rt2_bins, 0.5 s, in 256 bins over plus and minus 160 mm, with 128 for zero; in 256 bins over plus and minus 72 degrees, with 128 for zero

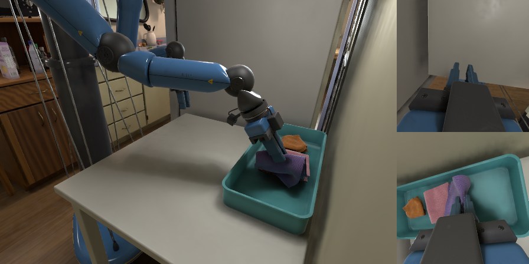R 750 -4 905, 53 15 -83, 1 -99 -17, 11. L 301 208 892, 18 0 -98, -1 -100 0, 20. Base. Camera 824 -530 1218, -47 76 -45, 85 53 0

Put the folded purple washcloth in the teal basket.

0 128 82 89 128 128 128 238 128 128 128 128 128 128 201 128 128 128
